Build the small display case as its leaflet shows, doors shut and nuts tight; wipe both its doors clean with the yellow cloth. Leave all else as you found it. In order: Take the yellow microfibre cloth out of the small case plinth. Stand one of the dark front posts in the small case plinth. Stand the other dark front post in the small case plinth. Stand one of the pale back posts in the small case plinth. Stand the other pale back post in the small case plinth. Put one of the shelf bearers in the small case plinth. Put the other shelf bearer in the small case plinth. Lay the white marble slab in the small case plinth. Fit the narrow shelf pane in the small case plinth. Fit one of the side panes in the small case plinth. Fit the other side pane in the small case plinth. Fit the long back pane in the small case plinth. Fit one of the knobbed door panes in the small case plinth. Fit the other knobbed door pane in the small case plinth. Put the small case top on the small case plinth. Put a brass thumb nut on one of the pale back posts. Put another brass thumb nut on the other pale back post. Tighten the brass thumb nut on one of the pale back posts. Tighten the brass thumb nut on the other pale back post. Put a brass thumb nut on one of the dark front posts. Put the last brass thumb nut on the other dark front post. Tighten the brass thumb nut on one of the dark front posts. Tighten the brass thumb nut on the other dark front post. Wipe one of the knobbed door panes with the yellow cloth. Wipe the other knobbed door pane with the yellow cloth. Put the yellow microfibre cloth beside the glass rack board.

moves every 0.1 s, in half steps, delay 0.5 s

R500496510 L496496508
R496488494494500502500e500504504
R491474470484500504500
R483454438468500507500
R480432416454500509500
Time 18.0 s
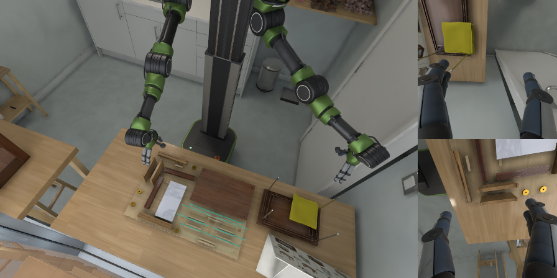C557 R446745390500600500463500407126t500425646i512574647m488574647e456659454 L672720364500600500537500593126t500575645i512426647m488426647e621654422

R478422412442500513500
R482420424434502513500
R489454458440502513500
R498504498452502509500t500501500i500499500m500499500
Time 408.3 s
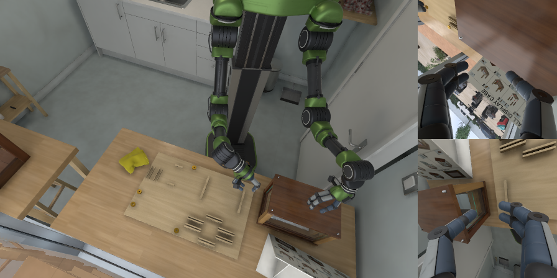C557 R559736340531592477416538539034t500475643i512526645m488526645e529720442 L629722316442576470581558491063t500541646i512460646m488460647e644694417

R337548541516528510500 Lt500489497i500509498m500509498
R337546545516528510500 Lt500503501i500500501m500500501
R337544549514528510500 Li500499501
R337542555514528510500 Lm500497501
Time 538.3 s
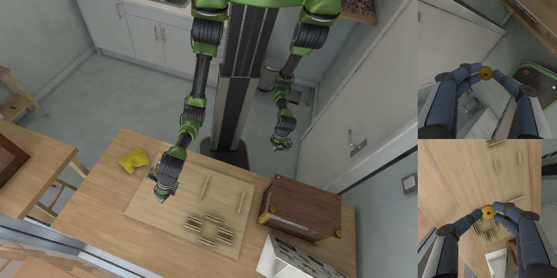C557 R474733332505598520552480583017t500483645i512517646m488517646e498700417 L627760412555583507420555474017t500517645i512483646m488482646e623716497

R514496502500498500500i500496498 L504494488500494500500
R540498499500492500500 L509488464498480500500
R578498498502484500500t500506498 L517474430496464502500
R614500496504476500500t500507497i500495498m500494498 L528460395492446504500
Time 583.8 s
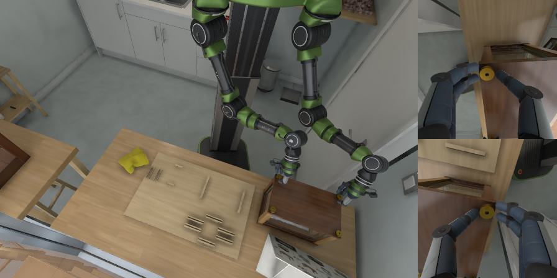C557 R605740358499600501497499600030t500476646i512523646m488523647e545704436 L674740334500600501461501408029t500524645i512477646m488478646e644701426

R498500504500586500500t500512495i500493497m500490496 L498498504500584500500t500485493i500512495m500512495
R498500504500612500500t500513495i500492497m500489496 L498498502500612500500t500479489i500516493m500516493
R498498504498624500500t500513495i500492497m500489496 L498498502500624500500t500482492i500513495m500513495
R498496504498628500500t500514494i500492497m500488496 L500496502500628500500t500482492i500514495m500514495
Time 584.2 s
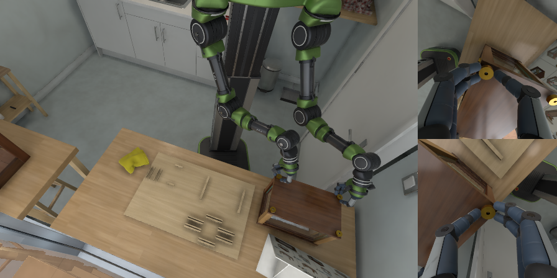C557 R605740358500600500455500590020t500481646i512519646m488517647e541706437 L673739334499600500502500400021t500519645i512481646m488482646e640704429

R500496504498630502500 L500496502498630502500t500481492m500515495
R500498502498630502500 L500496502500630502500m500515494
R500496502500624502500t500511496i500494498m500491497 L500496502500626502500t500486494i500511496m500512496
R500496502498598502500t500504499i500498499m500497499 L500494502500598502500t500495498i500503499m500504499
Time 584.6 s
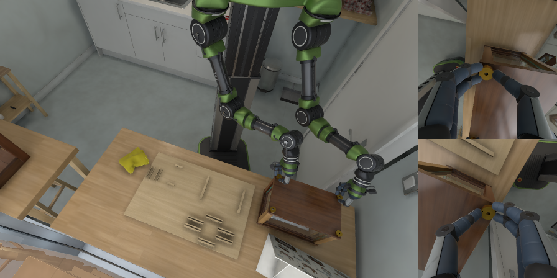C557 R604740358500600501490499600017t500483645i512516645m488516646e545704436 L673740334500600501467501406016t500517644i512484645m488484646e643702427

R500496502500564502500t500499500i500501500m500501500 L500494502500564504500t500501500i500499500m500499500
R500496502500526502500t500498500i500502500m500502500 L500496500500526504500t500501500i500497500m500498500
R500498502500494500500t500497500i500503500m500503500 L498496500500496502500t500502500i500496500m500496500
R498498502500452500500t500497500i500503500m500504500 L498496502500454500500
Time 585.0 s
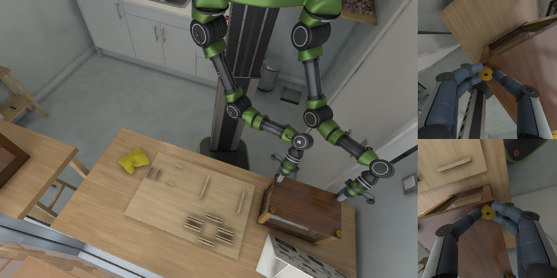C557 R604740358501600501558499582016t500483645i512516645m488516646e552698432 L673740334501600500413501450015t500517644i512484645m488484646e649694419

R498498504500414500500i500503500 L498496502500416498500
R496498504500388500500i500501500 L498498506500388500500
R496496504500378500500t500499500i500501500m500502500 L496496504498376500500
R494498502498374500500i500502501m500502500 L496496504498374500500t500499499
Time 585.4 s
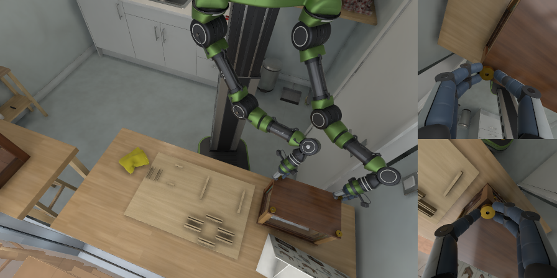C557 R604740358500600500587500550020t500480645i512517645m488517646e557692427 L673740334500600500400500491020t500520644i512483646m488483646e652687413

R496498502498374500500t500499500 L496498502498374500500
R496498502498372500500 L496498502498372500500
R496498500498378498500t500504500i500497500m500496500 L496498502498378500500t500504502i500502501m500503501
R498498500498404498500i500496500 L496496502496404500500i500503501m500504501
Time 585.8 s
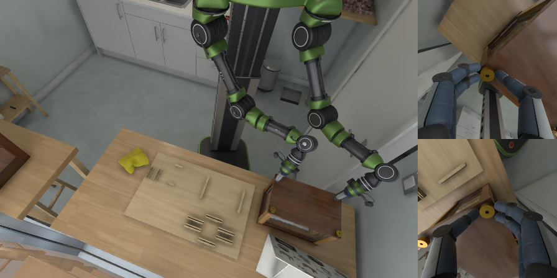C557 R605740358500600501563500578026t500477645i512520645m488521646e554697431 L674740334501600501410501456024t500521644i512480646m488480646e650693418

R498498500498438498500t500504500i500496500m500496500 L496496500496438500500
R498498502498474498500t500504500i500496500m500496500 L496496500498474500500t500498500i500501500m500502499
R498498502500506500500t500505498i500497499m500496499 L498498502500506500500t500488496i500507497m500509496
R498498502500548500500t500514494i500490496m500490496 L498498502500548498500t500478491i500515494m500516493
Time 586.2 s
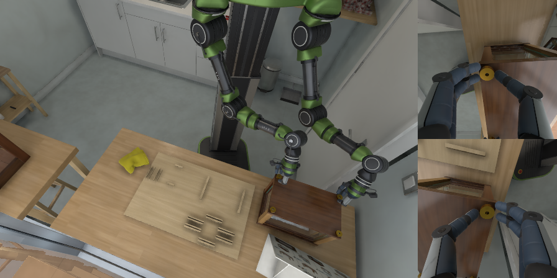C557 R605740358499600501497499600029t500476645i512522646m488522646e546704436 L674740334500600501461501408024t500521644i512480646m488480646e644701426

R498498502500586500500t500521490i500485494m500484494 L498498502500586498500t500475488i500520492m500521491
R496498504500612500500t500519491m500486494 L498496502500612498500t500480491i500517493m500518493
R498496504498624500500t500519492i500486495m500486495 L500496502500624500500t500480491i500518493m500519493
R498496504498628500500i500486495 L500496502498628502500
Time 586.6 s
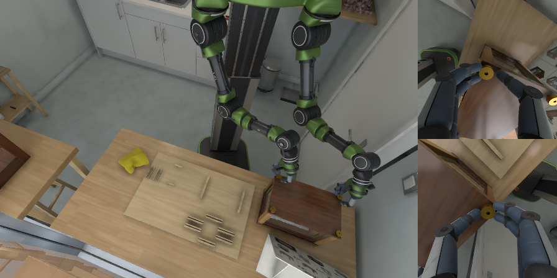C557 R605740358500600500456500590021t500480645i512518646m488518646e541706437 L673739334500600500503500400025t500524646i512482647m488482647e640704429

R498496504498630502500 L500496500498630502500
R498496502498630502500 L500496500498630502500m500518492
R498496502498624502500t500515494i500490496m500490496 L500496500498626502500t500485494i500513495m500513495
R498496502498598502500t500505498i500496499m500497499 L500494500500600504500t500495499i500504499m500505499
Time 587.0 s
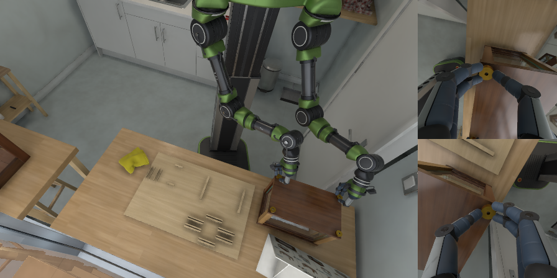C557 R605740358500600501490499600016t500483644i512516645m488515645e545704436 L673740334501600501467501406015t500517643i512484645m488485645e643702427

R500496502500566502500t500499500i500501500m500501500 L498494498500566504500t500501500i500499500m500499500
Rt500498500i500502500m500502500 L498496498500536502500t500501500i500497500m500498500
Rt500497500i500503500m500503500 Lt500502499i500497500m500497500
R498496502500506500500 Lt500501499
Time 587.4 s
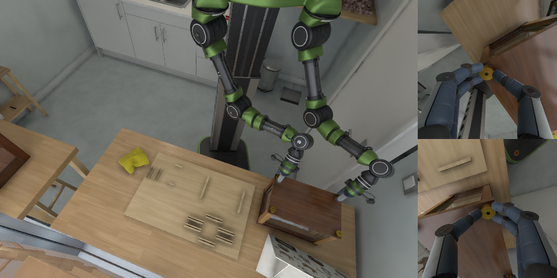C557 R604740358501600501558499582016t500483644i512516645m488515645e553698432 L673740334501600501414501450015t500517643i512485645m488486646e649694419

Ri500502500m500502500
R496498504 Li500499500
Ri500502500m500503500
R498500504500496500500t500499501i500502501m500503501 L498496504500496500500
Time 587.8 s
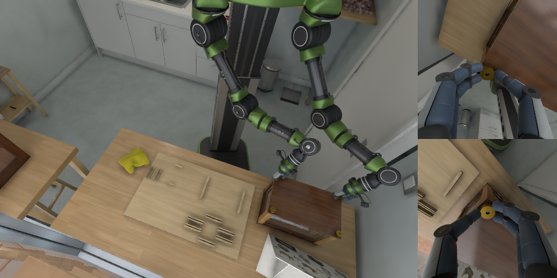C557 R605740358500600500587500549020t500480645i512517646m488516646e558692427 L673740334500600500400500492019t500520644i512484646m488483646e652687413

R498500502500488500500t500498501i500502501m500503501 L498498504500488500500
R498500502500464500500 L498498504500464500500
R498498502500428500500i500501500 L498498504500430500500
R498498504500398500500i500501500m500501500 L498498504500398500500
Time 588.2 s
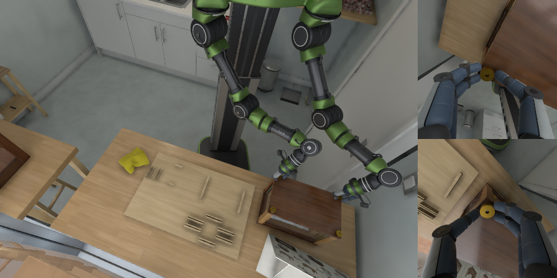C557 R605740358500600500588500547024t500478644i512520646m488519646e558691426 L673740333500600500400500495023t500521643i512481646m488482647e652687412

R496498504500382500500 L496498504498382500500
R496496504498376500500 L496496504498374500500
R494498502498374500500 L494496502498374500500
R496498502498372498500 L496496502498372500500t500499500
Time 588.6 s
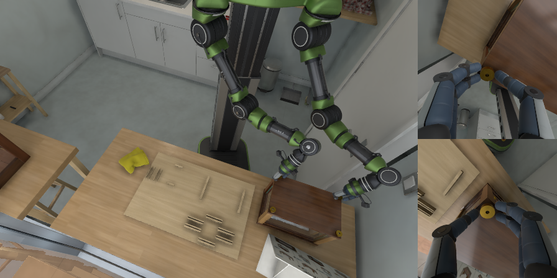C557 R605740358500600500583500556028t500477645i512522647m488522647e557692427 L674740333500600500401500484023t500521643i512481646m488482646e651688413

R496498500498372498500 L496498502498372500500i500498500m500498500
R496498500498390498500t500505500i500495500m500495500 L496498500496390500500t500500502i500503501m500503500
R498498500498420498500 L496496500496420500500t500505502i500503501
R498496500t500505500i500495500m500495500 Lt500505502
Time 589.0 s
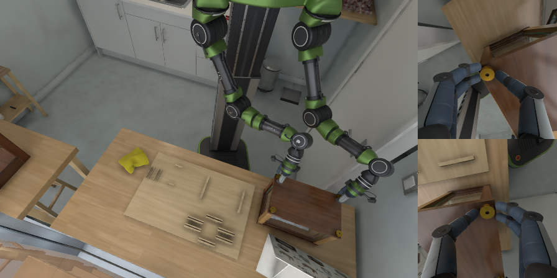C557 R605740358499600501532499595029t500476645i512523647m488523647e551700433 L674740334500600501431501428023t500521643i512481646m488482646e647697422

R498498502500490500500t500502499i500498499m500498499 L498498502498490500500t500498500i500501499m500502499
R498498502500528500500t500509497i500493498m500494498 L498498502500528498500t500487497i500508497m500509497
R498498504500568500500t500516493i500488495m500489495 L498498502500568498500t500478491i500515493m500516493
R498498504500600500500t500519492i500486495m500486495 L498496502500600498500t500476488i500519492m500520491
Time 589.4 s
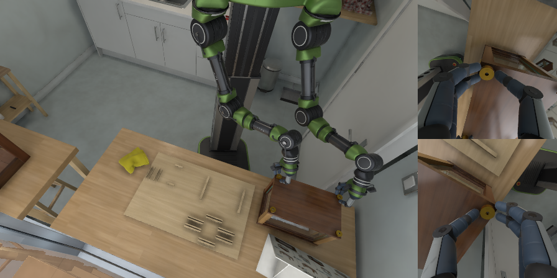C557 R604740358499600500466499594025t500479645i512521647m488521647e543705437 L673740334500600501491501400022t500521644i512481646m488482647e641703428

R498498504498618500500t500517492i500488495 L498496502500618500500t500482492i500515494m500516493
R500496504498626500500t500518493i500488496 L498494502500626502500t500481492i500517493m500518493
R500496504498630500500 L498494502500628502500i500518493m500519493
R500496502498630500500 L500496502498630502500t500480491m500519492
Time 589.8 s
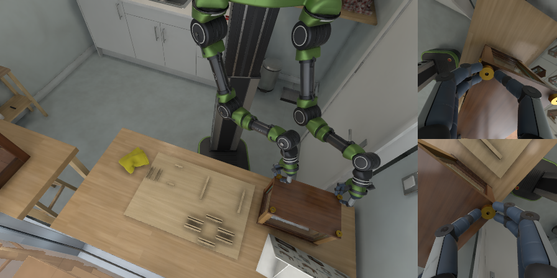C557 R605740358499600500463500593018t500482645i512517646m488517646e542706437 L673740334500600500495500400017t500519644i512484646m488484646e640704429

R500496502498630502500 L500496500498630502500
R500496502498612502500t500509497i500494498m500494498 L498494500500612502500t500490496i500509497m500510496
R500496502498582502500t500499500i500499500m500499500 L498494500500582502500t500499500i500499500m500500501
Rt500498500i500501500m500501500 Lt500501500i500498500m500498500
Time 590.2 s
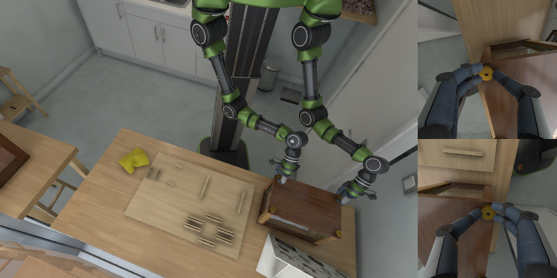C557 R604740358500600501525499597016t500483644i512515646m488516645e547702435 L673740334501600501436501423015t500517643i512484645m488485646e645700425

R500498500500514502500t500498500i500503500m500503500 L498496500500512502500t500502500i500497500m500497500
R498498502502474502500t500498500i500504500m500504500 L498498502500474500500
R498498502502434500500 L498498502500432500500i500498500
R498498504500400500500 L498498504500400500500m500499500
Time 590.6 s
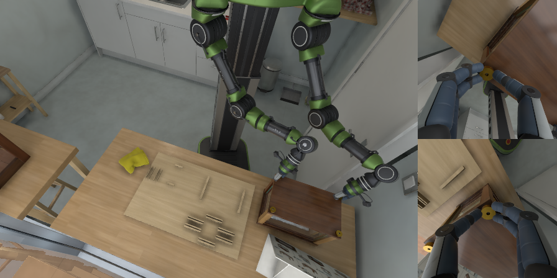C557 R604740358501600500580500560017t500482645i512516646m488516646e555695429 L673740334501600500402501479016t500518643i512485646m488485646e650691416

R496498504500382500500i500502500 L496496506500380500500
R496496504498374500500t500499500i500502500m500502500 L496496506500374500500t500500499
R496498502498372500500t500498500i500502500 L496496504498372500500
R496498502498372498500 L496498502498372500500
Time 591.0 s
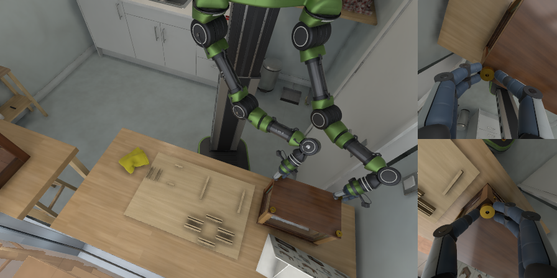C557 R605740358500600500582500557023t500479645i512519646m488519646e557692427 L674740333500600500401500484022t500521644i512482646m488482646e651688413

R496498500498372498500m500502500 L496498500498372500500
R496498500498390498500t500504501i500496501m500497501 L496498500496390500500t500500502i500503501m500503500
R496498500498422498500 L496496500496420500500
R498496500498458498500t500505500i500495500
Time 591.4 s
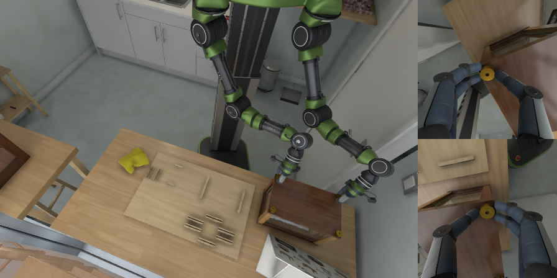C557 R605740358499600501532499595026t500478645i512521646m488521646e551700433 L674740334500600501431501428023t500521643i512481646m488481646e647697422

R498498502498490498500t500502500i500499500 L498496502498490500500t500497501i500499500m500499500
R498498502500526500500t500506498i500495499m500496499 L498498502500528500500
R498500502500568500500t500512495i500491497m500492497 L498498502500568498500t500496501
R498498502500600500500t500515494i500488496m500489496 L498498502500600498500t500497499i500505499m500504499
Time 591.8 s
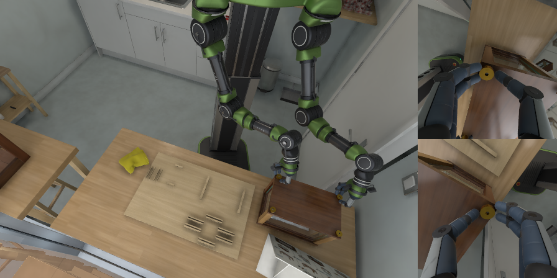C557 R605740358499600501466499594026t500478646i512521647m488521646e543705437 L673740334500600501491501400022t500521644i512482646m488482646e641703428

R498498504500620500500i500490496 L498498502500620500500t500490496i500511497m500510497
R498496504498626500500 L498496502500626500500t500485493i500514495m500514495
R498498504498628502500 L498496502500628502500
R500496502498628502500 L498496502498628502500i500512496m500512496
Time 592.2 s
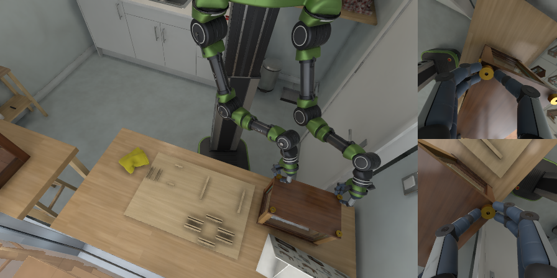C557 R605740358500600500462500593019t500482645i512517647m488518646e542706437 L673740334500600500495500400021t500520646i512482647m488482647e640704429

R500496502498630502500 L498494502500628502500t500488495i500511496
R500496502498612502500t500507498i500495499m500496499 L498494502500612502500t500494498i500506499m500506499
R500496502498582502500t500499500i500499500m500499500 L498494500500582502500t500499500i500499500m500499500
R500496502500548502500t500498500i500501500m500502500 L498494500500548502500t500501500i500498500m500498500
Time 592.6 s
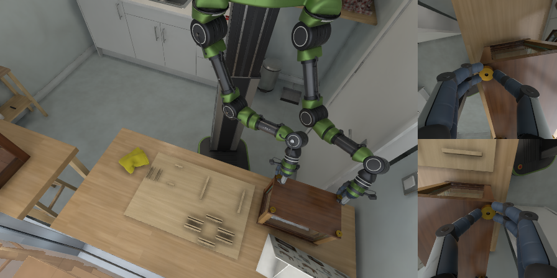C557 R604740358500600501525499597016t500483645i512516646m488516646e547702435 L673740334501600501436501423016t500517645i512485646m488484646e645700425

Rt500498500i500503500m500503500 Lt500502500i500497500m500497500
Rt500497500i500504500m500504500 L498496502t500503500i500496500m500496500
hold
Rm500502500
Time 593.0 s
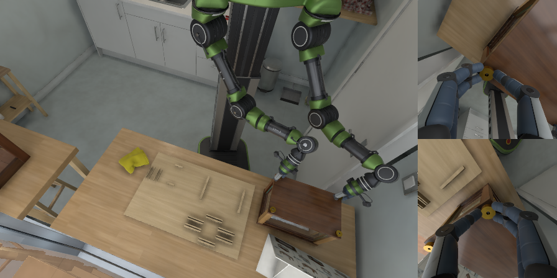C557 R604740358500600500580500560017t500482645i512516646m488516646e555694429 L673740334501600500402501480017t500518645i512485646m488484646e650691416

Ri500503500m500502500 Li500497500m500498500
Rt500499500m500502500 Lt500501500
R496498502500494500500 L498498504500492500500
R498500502500480500500t500499500 L498498504500480500500t500501500m500499500
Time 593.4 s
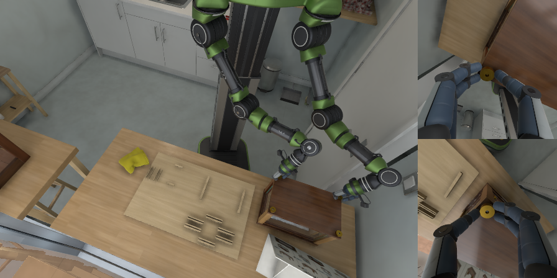C557 R605740358499600500588501548024t500478645i512519647m488519646e558691427 L673740333500600500400500494024t500521645i512481646m488480647e652687413

R498500502500446498500 L498498502500448500500t500501500i500499500
R498500504500412498500 L498498502500414500500
R496498504500388500500 L496498504500388500500
R496498504498378500500 L496496504498376500500
R496498504498374500500 L496496504498374500500
R496498502498372500500m500501500 L496498502498372500500
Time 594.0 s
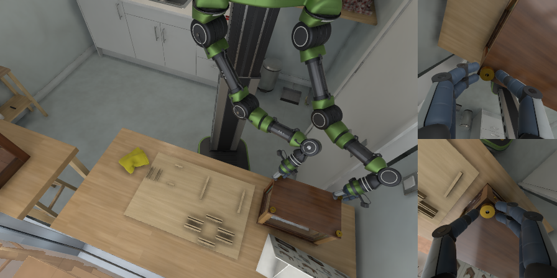C557 R605740358499600500586501550029t500477645i512522647m488522646e558691427 L673740334500600500400500490028t500523645i512478647m488478647e652687413

R496498500498372498500 L496498502498372500500
R496498500498378498500t500504500i500496500m500497500 L496498502498378500500t500496500i500504500m500504500
R498498500498406498500i500495500m500496500 L496496502496406500500i500505500m500505500
R498496500498438498500t500505500i500495500 L496496500496438500500t500496500i500505500m500505500
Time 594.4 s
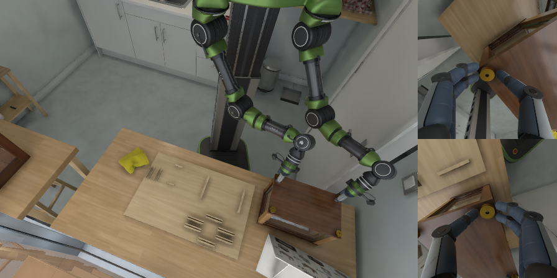C557 R605740358500600501548499588029t500476645i512523647m488522646e552699433 L674740334500600501419501441029t500524645i512477647m488477647e648695420

R498498500498474498500t500504500i500496500m500496500 L498496500498474500500t500496500i500505500m500505500
R498498502500506500500t500501500i500497500m500496500 L498498502500506500500t500494498i500505498m500505498
R498498502500548500500t500508497i500494498m500495499 L498498504500548498500t500486494i500511496m500511496
R498498504500586500500t500516493i500488495m500489496 L498498504500586498500t500481491i500515494m500515494
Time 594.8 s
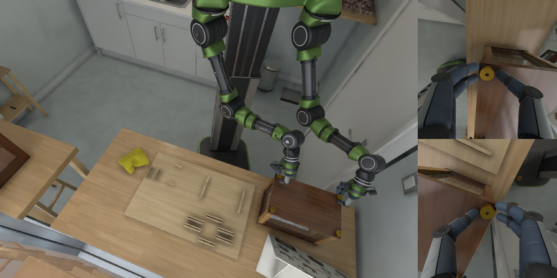C557 R605740358499600501479499598028t500477645i512522647m488522646e544705437 L674740334500600501477501403028t500523645i512478647m488478647e642702427

R498498502500612500500t500519491i500486494m500487495 L498498502500612500500t500483493i500513495m500513495
R498498504498624500500t500517493i500488495m500489496 L498496502500624500500i500513495
R500496504498628500500i500488496m500488496 L498496504500628502500
R500496504498630500500t500517493i500487495 L500496502498630502500
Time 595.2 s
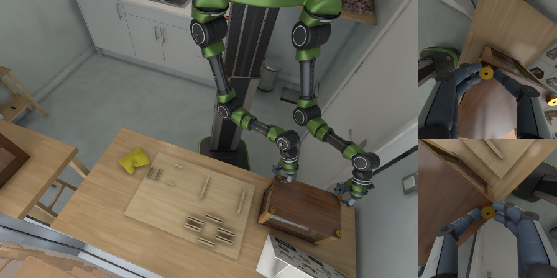C557 R605740358500600500457500590020t500481646i512517647m488518646e541706437 L673740334499600500501500400019t500518645i512482647m488483647e640704429

R500496502498630502500m500488495 L500496502498630502500
R500496502498624502500t500513495i500491497m500491497 L500496502500624502500t500488496i500510497m500510497
R502496502498598502500t500504499i500497499m500497499 L500496500500598502500t500496499i500503499m500503499
R500496502498564502500t500499500i500501500m500501500 L500496500500564502500t500501500i500499500m500499500
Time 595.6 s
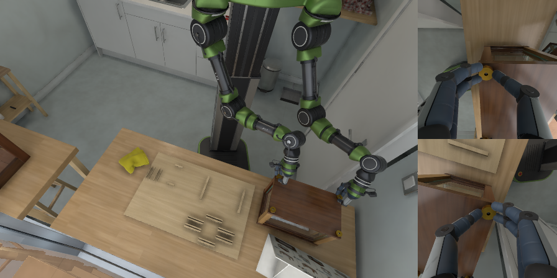C557 R604740358500600501508499600016t500483644i512515646m488517646e546703436 L673740334501600501451501413016t500517644i512484646m488484646e644700425

R500496500500528502500t500498500i500502500m500502500 L498496500500528502500t500501500i500497500m500498500
R500498500500496502500t500498500i500503500m500504500 L498498502500496502500t500502499i500496500m500496500
R500498502502452500500t500498500i500503500 L498498502500454500500i500496500
R498498504500414500500 L498498504500416500500t500501499
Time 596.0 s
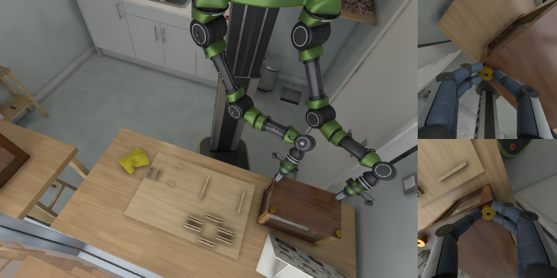C557 R604740358501600500571499571016t500483644i512515646m488516646e554696430 L673740334501600500406501466016t500517644i512484646m488484646e650692417

R496498506500388500500t500499499 L498496504500388500500
R494496506500378500500i500502500m500501500 L496496506500376500500
R494496502498374500500t500499500i500502500m500501500 L496496504498374500500
R496498500498372500500i500502500m500502500 L494498502498374500500
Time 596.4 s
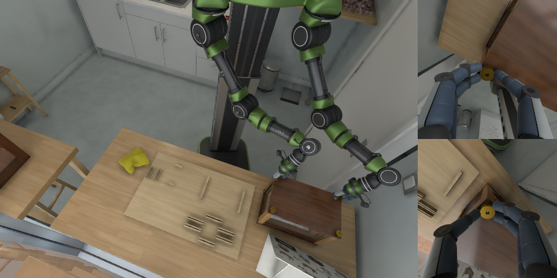C557 R605740358500600500586501551022t500479645i512518646m488518646e557692427 L673740334500600500401500490022t500520645i512482646m488482646e652687413

R498500500498372498500 L496498502498372500500
R498498500498378498500t500502501i500497501m500497501 L496498500498378500500t500499502i500503501m500503501
R498496500498406498500t500503501 L496496500496404500500m500504501
R496496500498438498500t500503500i500496500 L496496500496436500500t500498501i500504500m500504500
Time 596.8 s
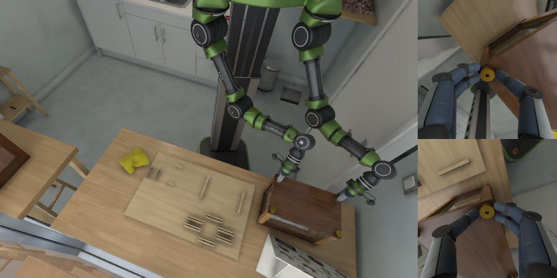C557 R605740358500600501548499588025t500478644i512520646m488521646e552699433 L674740334500600501419501441025t500522644i512479646m488480646e648695420

R498498502498468498500t500505500i500495500m500495500 Lt500495500i500504500m500503500
Rt500503499i500497499m500497499 L498498502500486498500t500497499i500502499m500504499
R498498502500494500500t500510496i500491497m500492497 L498498502t500492497i500507498m500508497
Rt500518492i500485494m500486494 Lt500486494i500511496m500513495
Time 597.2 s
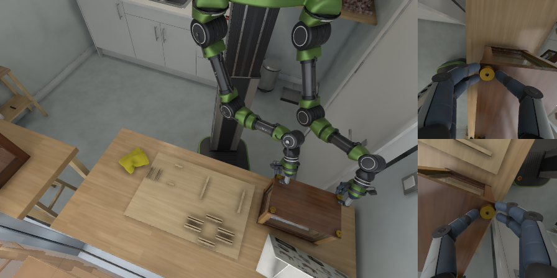C557 R605740358499600501479499598027t500478645i512521646m488522646e544705437 L674740334500600501477501403024t500521644i512479646m488480646e642702427

Rt500519491i500484493m500485494 L498498502500500500500i500511496
Lt500489496i500509497m500511497
Rt500518492 Lm500511496
Rt500519492i500484494m500485494 Li500510497
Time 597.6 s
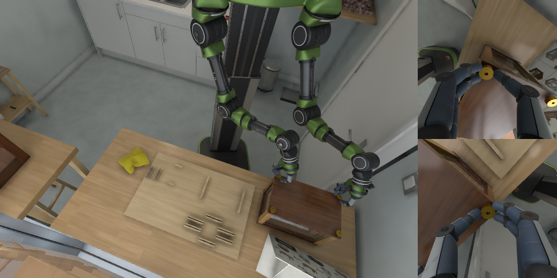C557 R605740358500600500454500589019t500481645i512517647m488517647e541706437 L673740334500600500505500400019t500519646i512482647m488482647e640704429

hold
hold
hold
R496494502500508500500 L498496502500508500500
R496494502500520500500 L498496502500520500500
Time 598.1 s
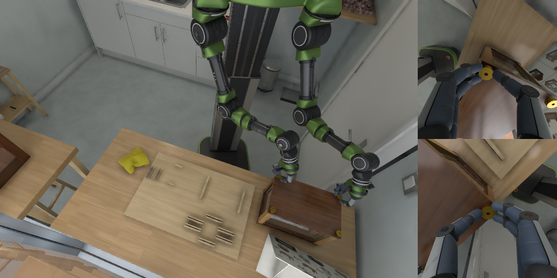C557 R605740358499600500453500588016t500483644i512516646m488516646e541706437 L673740334500600500505500400016t500517644i512484646m488484647e640704429

R496496502500546500500 L498496504500546500500
R496496504498572500500 L498496504500570500500
R498496504498590500500 L498496502498590500500t500487495i500511496m500512496
R498496504498598500500 L498496502498600500500t500486494i500512495
R498496502498602500500 L500496502498602500500t500485494i500513495m500513495
R498496502498600500500 L500496502498600500500
R498496502498582500500t500518492i500486494 L500496500498582502500
